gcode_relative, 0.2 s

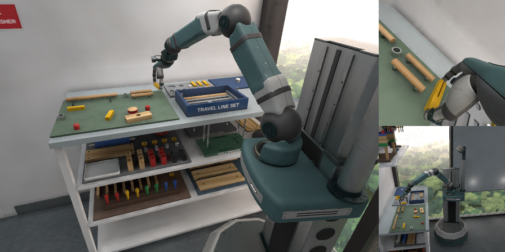R 447 -553 78, 12 5 -99, 40 -92 0, 46, tips 15 5 124, 15 88 125, 7 45 63. Base. Camera 378 573 460, -7 -87 -49, -100 8 1

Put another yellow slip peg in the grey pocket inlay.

G91 G1 X-43.7 Y-21.2 Z0.3 A-0.3 B0.8 C-3.6 S30.7
